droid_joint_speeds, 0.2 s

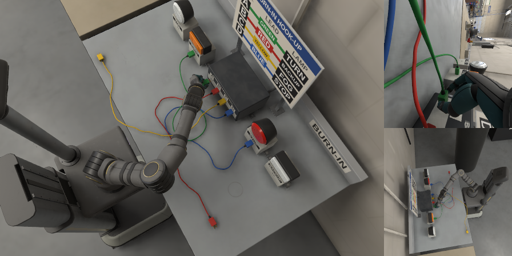R joints 52 59 79 105 -54 17 -65, 579 148 49, 70 2 -72, -1 100 2, 8, tips 13 25 104, 14 54 105, 6 38 53. Torso joints 473. Base. Camera 241 -357 1255, 15 28 -95, 87 -49 0

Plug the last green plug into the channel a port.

[-0.06, 0.06, -0.01, -0.10, 0.00, 0.05, -0.04, 1.00, 0.000, 0.000, 0.000, 0.000, 0.000, 0.000, 0.000, 0.000, 0.000, 0.000, 0.000, 0.000, 0.00]
